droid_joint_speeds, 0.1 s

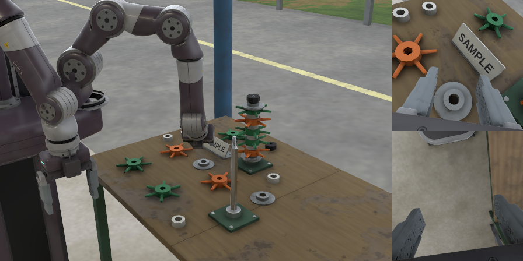R joints -36 22 26 104 0 28 36, 349 25 180, 0 0 -100, 0 100 0, 94. L joints 52 37 49 93 -94 51 -2, 118 545 88, -57 53 -63, 68 73 0, 52. Torso joints 773. Base. Camera 1242 -243 731, -76 52 -40, 57 82 -2

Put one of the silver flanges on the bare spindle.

[0.00, 0.00, 0.00, 0.00, 0.00, 0.00, 0.00, 0.00, 0.05, 0.24, -0.05, -0.22, 0.02, -0.07, -0.07, 0.44, 0.000, 0.000, 0.000, 0.00]
